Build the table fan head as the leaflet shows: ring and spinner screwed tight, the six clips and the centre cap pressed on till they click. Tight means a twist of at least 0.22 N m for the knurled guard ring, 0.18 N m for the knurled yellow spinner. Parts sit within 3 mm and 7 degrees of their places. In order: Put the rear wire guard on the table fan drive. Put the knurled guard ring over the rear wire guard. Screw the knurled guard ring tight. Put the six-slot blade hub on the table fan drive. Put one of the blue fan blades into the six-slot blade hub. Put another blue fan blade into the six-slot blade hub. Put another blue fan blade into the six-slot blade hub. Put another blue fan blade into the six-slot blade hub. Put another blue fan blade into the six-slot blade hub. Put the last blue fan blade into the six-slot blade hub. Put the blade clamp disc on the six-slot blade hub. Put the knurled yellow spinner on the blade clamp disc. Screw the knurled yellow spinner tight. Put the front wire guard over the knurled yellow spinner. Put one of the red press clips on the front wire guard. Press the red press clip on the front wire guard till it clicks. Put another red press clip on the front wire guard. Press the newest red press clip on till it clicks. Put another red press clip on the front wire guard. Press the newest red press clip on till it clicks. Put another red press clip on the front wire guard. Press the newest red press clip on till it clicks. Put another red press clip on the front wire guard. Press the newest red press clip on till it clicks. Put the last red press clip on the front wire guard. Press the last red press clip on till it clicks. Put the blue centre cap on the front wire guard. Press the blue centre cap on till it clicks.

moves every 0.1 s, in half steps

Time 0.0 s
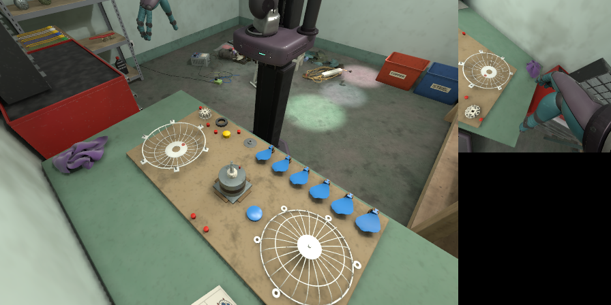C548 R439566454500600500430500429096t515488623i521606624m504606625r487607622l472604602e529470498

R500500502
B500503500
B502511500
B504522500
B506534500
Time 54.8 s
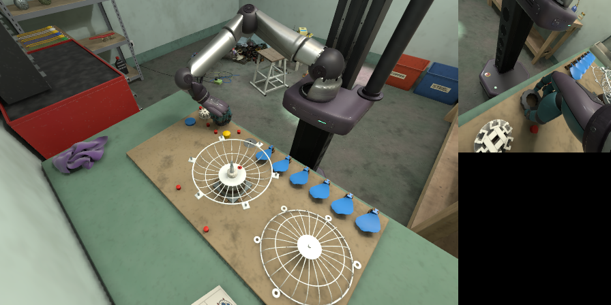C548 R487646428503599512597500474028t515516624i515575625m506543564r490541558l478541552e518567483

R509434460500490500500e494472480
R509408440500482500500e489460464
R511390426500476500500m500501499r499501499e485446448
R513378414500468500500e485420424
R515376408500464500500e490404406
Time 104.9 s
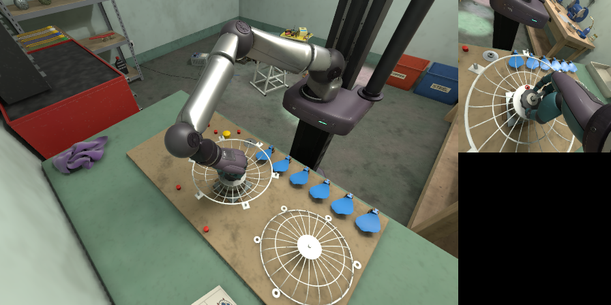C548 R498630347498599512599501513028t514518624i516577625m506545562r490542556l478542551e503559411

R498498504498604500500e493484588
R498498504498614498500
R498498506498616498500
R500498506498608498500
R500498504498598500500t506532491r500501500
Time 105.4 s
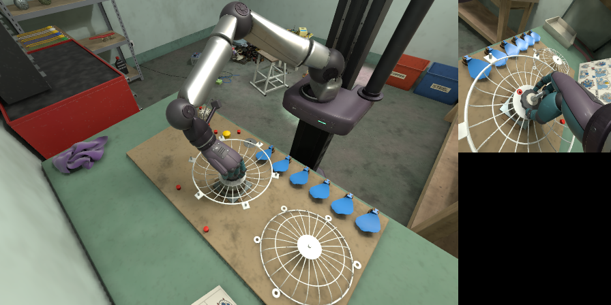C548 R498630347507599510580500440028t513518624i516577625m506545562r490542556l478542551e504552430

R500498504498580500500
R502498504498564500500
R502498504500540500500
hold
hold
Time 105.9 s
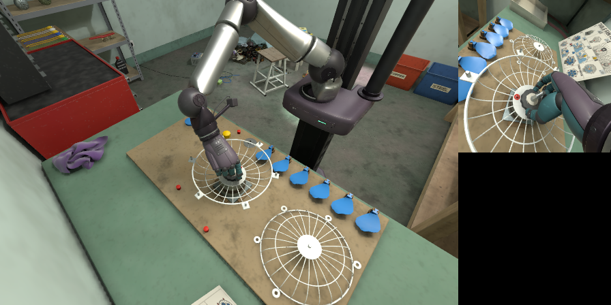C548 R498630347510599507554500416028t513518624i516577625m506545562r490543556l478542551e508545439

Rt508531491
hold
hold
hold
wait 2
R502498504498520500500
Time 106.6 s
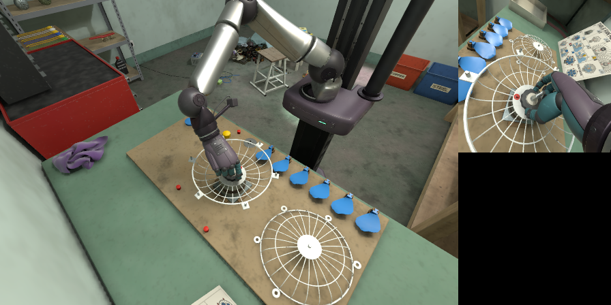C548 R498630347510599507554500416028t515518624i516578625m506545562r490543556l478542551e509545439

R502498504500538500500
R504498504500554500500
R504498504500556500500
R504498504500542500500
hold
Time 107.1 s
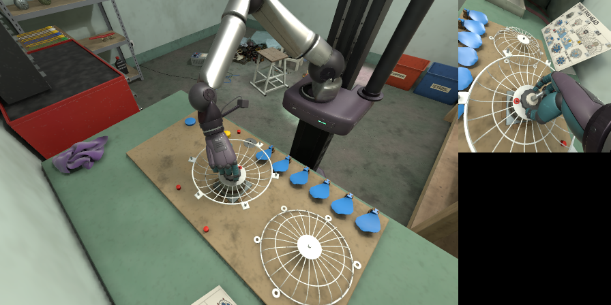C548 R498630347512599504528500404028t514518624i516577625m506545562r490543556l478542551e514538443

hold
Rt510531491i502468491
hold
R502498502
hold
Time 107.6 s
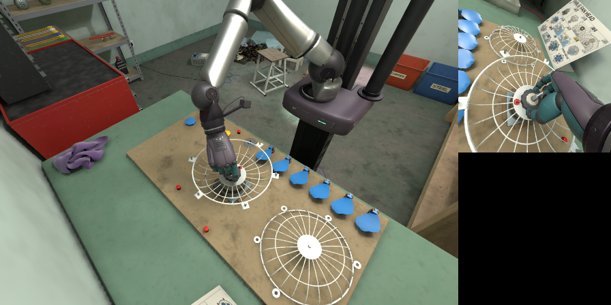C548 R498630347512599503522500403028t513519624i516578625m506545562r490543556l478542551e514537443

Rt511531491
hold
hold
R502498502498516500500
R504498504500528500500
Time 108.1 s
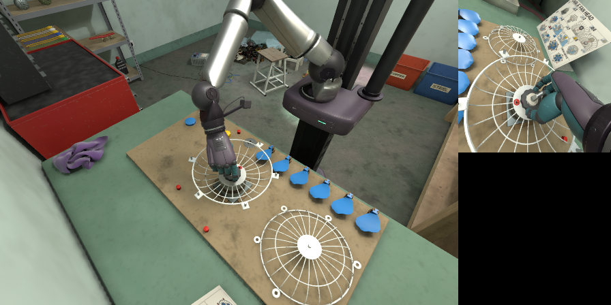C548 R498630347512599503521500402028t514518624i516577625m506545562r490543556l478542551e515537443

R504498504500538502500t511532491
R504498504500540502500
R504496502500530500500
Rt513531491
R502498502500508500500
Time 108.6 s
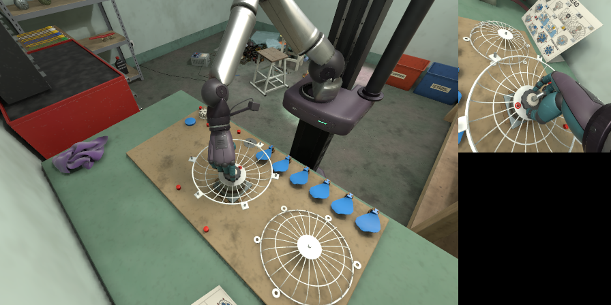C548 R498630347513599500500500400027t512519624i517577626m506545562r490543556l478542551e519531443

hold
Rt515532490
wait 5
R502496502t508516497i500483497
R502494502t499500500i500499500
Rt500498500i500502500
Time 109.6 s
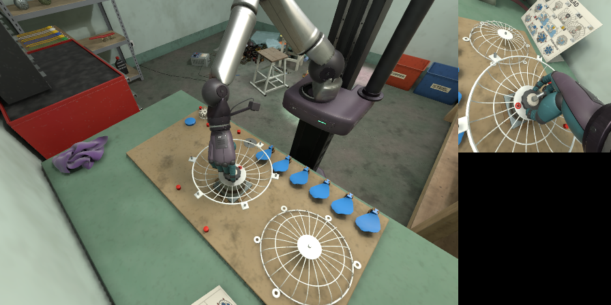C548 R498629347512599500500500400029t512518624i517579626m506545562r490543556l478542551e520531443

Rt500496500i500504500
Rt502490500i500508500m500499503r500499502l500499501
R500496500i499508500m500498507r500500504l500500503
R500486500t502495500i499502500m500498507r500499504l500499503
R502472500m500500506r500497504l501497504
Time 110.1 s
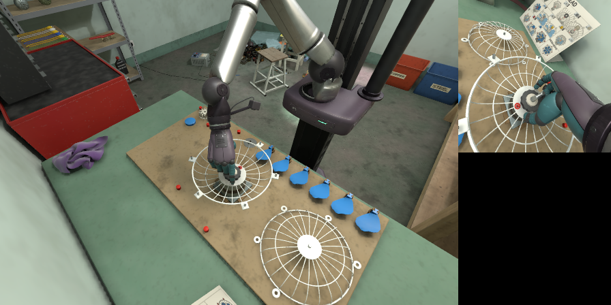C548 R498628347512599500498500400041t515508624i516586626m506543569r490542560l478541554e520530443

R502464502m500501505r500498504l501498504
R502462502r500498504l501499503
R502474502m500500503r500500502
Rr500500502l501500502
hold
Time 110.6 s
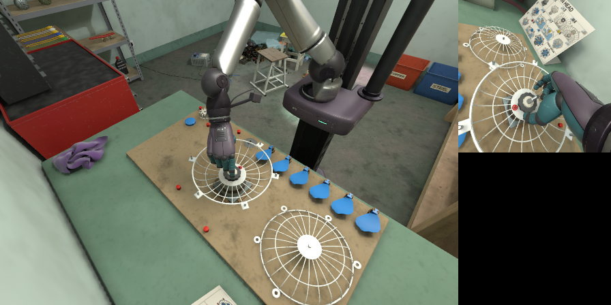C548 R498623348512599500498500400041t515509624i516585626m506543574r490540565l479539559e523528444

R502498500r500500502
Rl500500501
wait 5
R514490514500502500500t500497500i499503499
R528478530500504502500
R539466561500510502500t500497500
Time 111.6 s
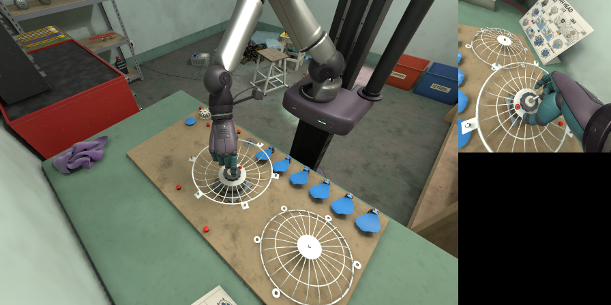C548 R501621350512599500497500400044t515506624i515588625m506543574r490540566l479539560e525526445

R537460587500514504500i500501500
R510466614500520504500
R480476632500524504500
R452488639500526504500
R438496643502528504500
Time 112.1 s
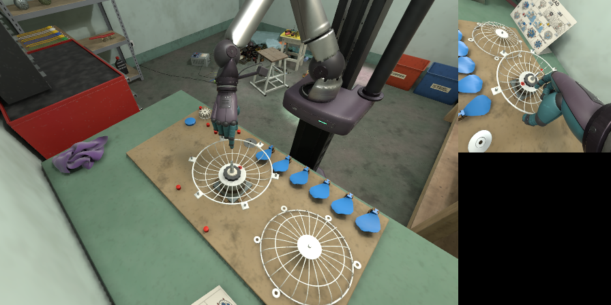C548 R499615374508600498482499402046t515505624i515588625m506543574r490540566l479539560e543519460

R430498641502528504500
R428500643502530504500
R426500641502530504500
R426504643504530506500
R430518641504530506500
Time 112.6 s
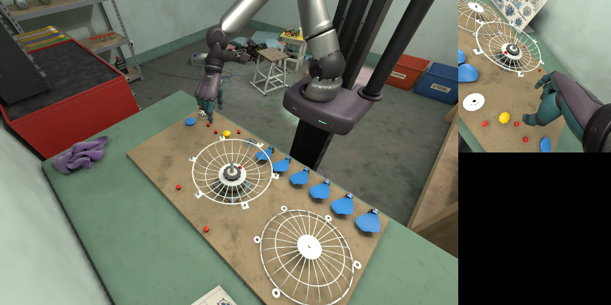C548 R485615400505600497463499407046t515505624i515588625m506543574r490540566l479539560e552520471

R436534639504530506500
R446556635504530504500
R454572627504528504500
R462582617504522504500
R468582604502518504500
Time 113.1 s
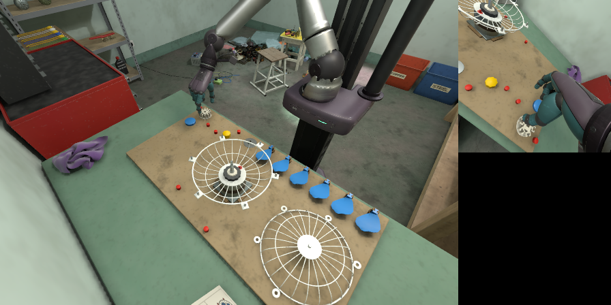C548 R472628430501600499444500417046t515505624i515588625m506543574r490540566l479539560e552526481

R475574588502514504500
R479562572502512502500
R485546552
R489530536
R494516520
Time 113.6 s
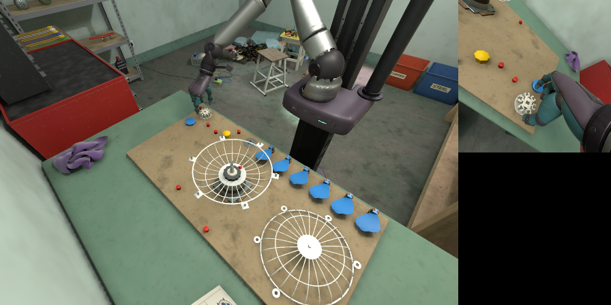C548 R468640443501600499439500421046t515505624i515588625m506543574r490540566l479539560e549535489

hold
hold
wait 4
R502498496
hold
hold
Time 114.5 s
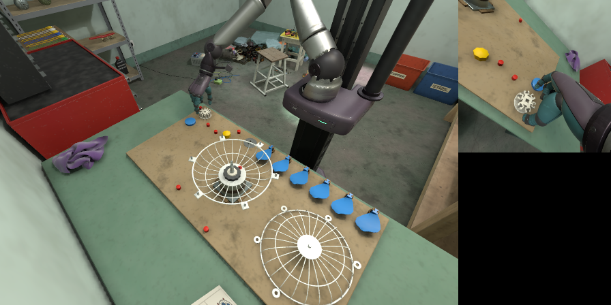C548 R467640444500600500439500421046t515505624i515588625m506543574r490540566l479539560e549536489

hold
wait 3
R502514498500504502500
R504530498500506502500
R504540496
R504536498
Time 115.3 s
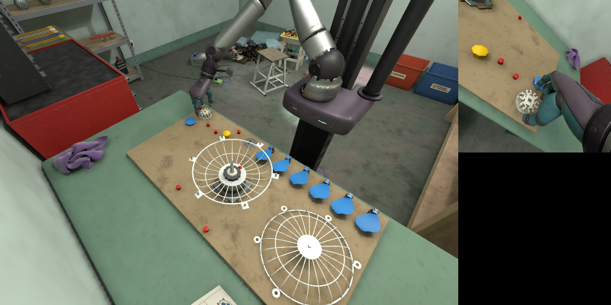C548 R468644443500600500437499422046t515505624i515588625m506543574r490540566l479539560e548537490

R502524498
R502512498
hold
R502500498
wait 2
Rt500505500i500494500
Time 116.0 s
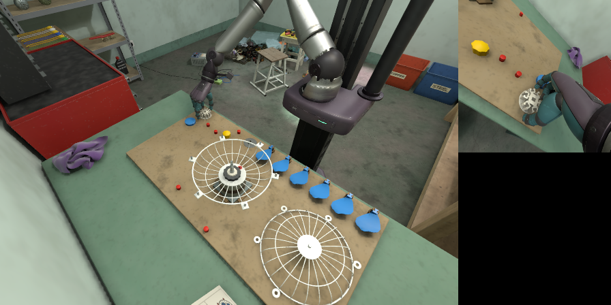C548 R468647443500600500437499422046t515505624i515588625m506543574r490540566l479539560e546539491

hold
Rt500505500i500494500
Rt500505500i500494500
Ri500495500
Rt500504500i500495500
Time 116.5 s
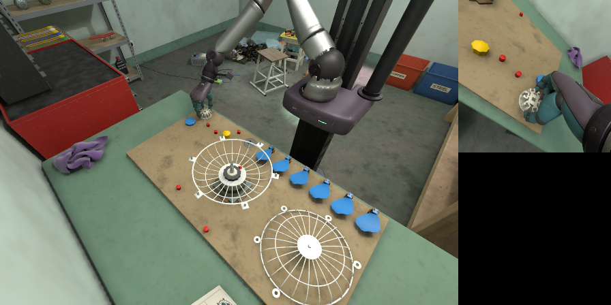C548 R468647443500600500437499422033t515513624i515579625m506543574r490540566l479539560e546539491

Rt500504500i500495500
Rt500504500i500496500
Rt500504500i500496500
Rt500504500i500496500
Rt500499500i500499500
Rt501507499i501493499m500500499r500500499l500501499
Rt501516497i502485497m500500497r500500497l501500497
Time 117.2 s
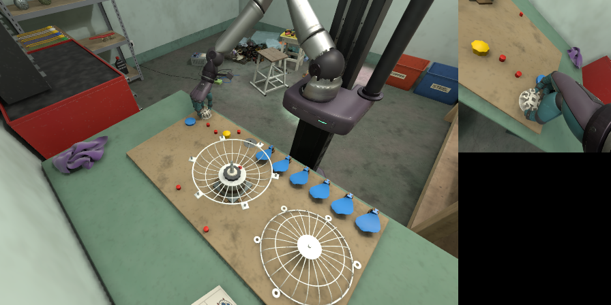C548 R468647443500600500437499422026t515517624i515573625m507543574r490540566l479539559e546539491

Rt502523496i503479495l501500497
Rt501521496i502481495m500500497r500500497l501500497
Rt501521496i502479495m500500497r500500497l501500497
Rt501515498i501485497m500500497r500500497
Rt501509499i501490499m500500497r500500497l500500498
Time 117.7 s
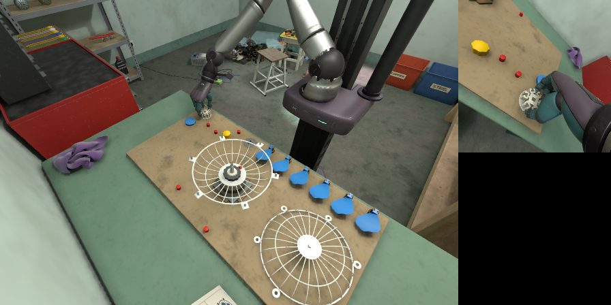C548 R468647443500600500437499422023t515519624i515571625m507543569r490540561l479539555e546539491

Rm500500497r500501497l500500498
Ri501490498m500500497l500501498
R502498498t500511498i501488497m500500497r500501498l500501498
R502488496
R504476492i501489498m500501498r500501498l500501499
